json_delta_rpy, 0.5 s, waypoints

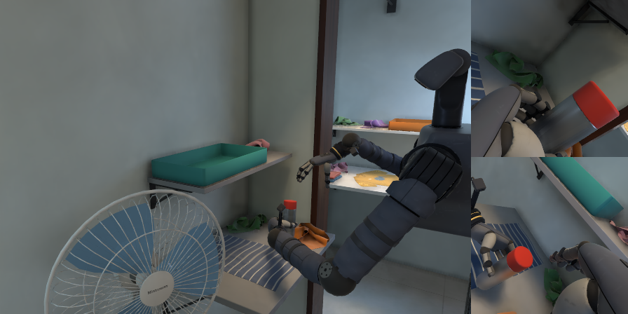R 482 -192 1032, 20 13 -97, 81 54 24, 96, tips 15 -12 123, 21 106 124, 4 106 125, -13 107 122, -28 104 102. L 542 -90 882, -26 -95 -19, -96 26 7, 44, tips 16 -19 124, 21 -78 125, 4 -78 125, -12 -79 122, -28 -77 109. Base. Camera 50 1109 1419, 52 -83 -21, -85 -53 0

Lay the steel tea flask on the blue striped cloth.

{"right": {"position": {"x": 0.1, "y": 0.0, "z": -0.1}, "thumb": {"thumb_x": -0.1, "thumb_y": 0.1, "thumb_z": 0.0}, "index": {"index_x": 0.0, "index_y": -0.1, "index_z": 0.0}, "ring": {"ring_x": 0.0, "ring_y": -0.1, "ring_z": 0.0}, "little": {"little_x": 0.0, "little_y": -0.1, "little_z": 0.0}}, "left": {"position": {"x": 45.9, "y": 77.8, "z": -0.4}, "rotation": {"roll": 32.8, "pitch": 1.9, "yaw": -5.6}, "grip": 0.30, "thumb": {"thumb_x": 0.0, "thumb_y": -26.0, "thumb_z": -7.0}, "index": {"index_x": -1.0, "index_y": 14.0, "index_z": -2.0}, "middle": {"middle_x": 0.2, "middle_y": 8.0, "middle_z": -1.9}, "ring": {"ring_x": -0.3, "ring_y": 3.7, "ring_z": -0.8}, "little": {"little_x": 2.0, "little_y": 1.0, "little_z": 0.0}}}
